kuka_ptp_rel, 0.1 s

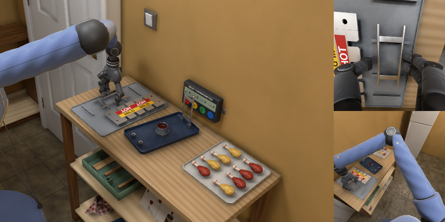R joints 114 0 -111 100 -67 23 61, 645 189 27, -5 -3 -100, -61 79 1, 67, tips 0 -44 177, 15 44 178, -15 45 178. Torso joints 575. Base. Camera 699 -1428 1103, 11 81 -58, 99 -9 6

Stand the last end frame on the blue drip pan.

GRIP(65.5)
SET_thumb({thumb_x 0.0, thumb_y 1.3, thumb_z 0.1})
SET_middle({middle_x 0.0, middle_y -5.8, middle_z -0.1})
